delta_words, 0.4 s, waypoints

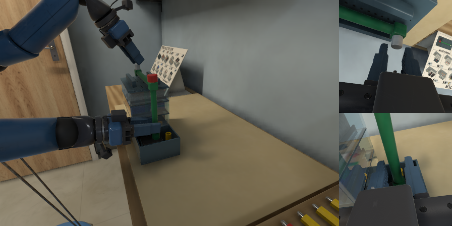R -48 235 428, 92 12 36, 37 0 -93, 30. L -111 76 597, 46 82 35, -60 -1 80, 26. Base. Camera 347, -1 42 91, 100 2 0

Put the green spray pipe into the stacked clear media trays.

R left 12 down 1 near 5 tipaway 0 L left 29 up 46 near 12 B500500500
